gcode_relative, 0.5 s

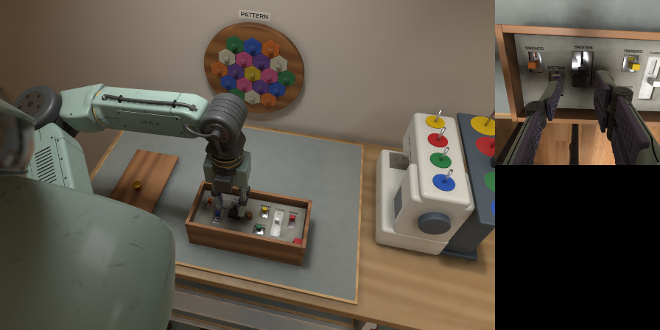R 516 -131 121, 1 -1 -100, 4 -100 1, 40. Base. Camera 70 -277 788, 64 15 -76, 23 -97 0

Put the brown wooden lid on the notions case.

G91 G1 X19.2 Y95.7 Z7.9 A0.2 B0.1 C31.2 S40.2
